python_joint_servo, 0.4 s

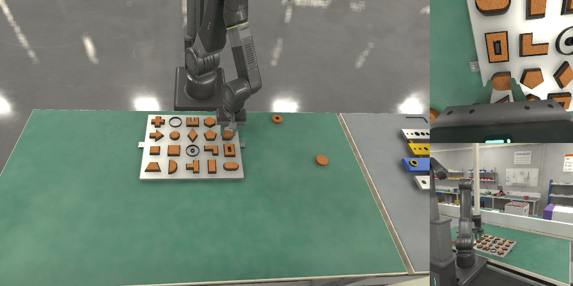R joints -31 26 119 0 35 31, 362 103 44, 0 0 -100, -1 -100 0, 38. Torso joints 422. Base. Camera 1004 -47 853, -59 9 -80, 6 100 7
arm.servo_j([-0.534, 0.455, 2.069, -0.003, 0.617, 0.542])
arm.gripper.move(0.038)
torso.move(0.422)
base.move(0.000, 0.000, 0.000)

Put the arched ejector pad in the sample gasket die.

arm.servo_j([-0.534, 0.464, 2.074, -0.003, 0.603, 0.542])
arm.gripper.move(0.053)
